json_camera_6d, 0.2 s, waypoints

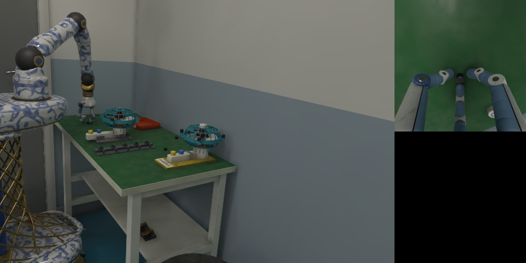R -647 -61 1831, -9 96 27, -78 -24 58, 30, tips 0 -23 147, 20 12 147, -20 11 147. Base. Camera 509, 9 -96 -27
{"arm": {"position": [-0.647, -0.061, 1.831], "rotation": [-0.623, 0.159, -0.766, -0.777, -0.237, 0.583], "gripper": 0.030, "thumb": [0.000, -0.023, 0.147], "index": [0.020, 0.012, 0.147], "middle": [-0.020, 0.011, 0.147]}, "base": [0.000, 0.000, 0.000]}

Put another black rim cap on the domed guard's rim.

{"arm": {"position": [-0.647, -0.061, 1.832], "rotation": [-0.623, 0.160, -0.766, -0.777, -0.237, 0.583], "gripper": 0.029, "thumb": [0.000, -0.022, 0.147], "index": [0.020, 0.011, 0.147], "middle": [-0.019, 0.010, 0.147]}, "base": [0.000, 0.000, 0.000]}
